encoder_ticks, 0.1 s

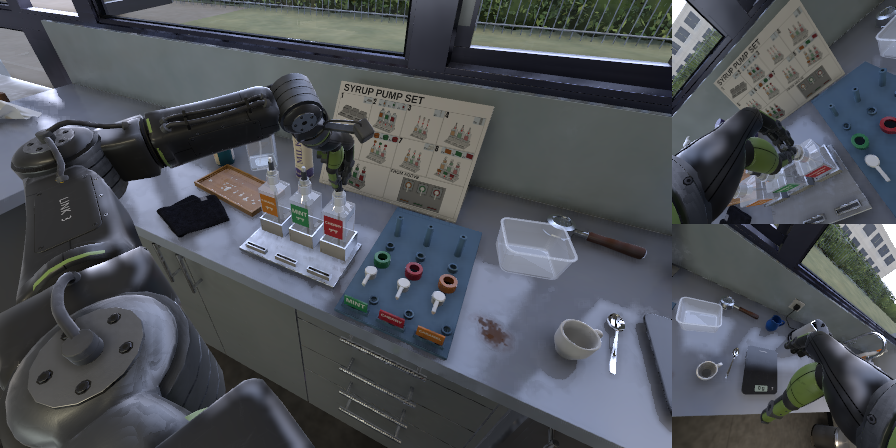R joints 98 23 -61 80 -120 100 -133, 585 -108 372, 0 0 -100, 100 0 0, 96, tips 15 -12 123, 21 106 124, 4 106 125, -13 107 122, -28 104 102. L joints 93 88 -86 108 66 -68 44, 461 484 204, 2 2 -100, -94 -35 -3, 3, tips 15 -38 124, 24 -57 125, 7 -54 126, -10 -43 56, -22 -42 51. Torso joints 452. Base. Head 48 41. Camera 80 65 579, 50 56 -66, 74 -67 0
3158,2308,1356,2956,684,3186,538,96,15,-12,123,21,106,124,4,106,125,-13,107,122,-28,104,102,3111,3050,1066,3275,2797,1276,2545,3,15,-38,124,24,-57,125,7,-54,126,-10,-43,56,-22,-42,51,452,0,0,2048,2595,2512

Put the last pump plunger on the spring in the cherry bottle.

3158,2308,1356,2956,684,3186,538,96,15,-12,123,21,106,124,4,106,125,-13,107,122,-28,104,102,3106,3050,1063,3273,2794,1282,2546,0,15,-48,121,22,-50,123,7,-51,124,-10,-42,56,-22,-42,51,452,0,0,2048,2595,2512
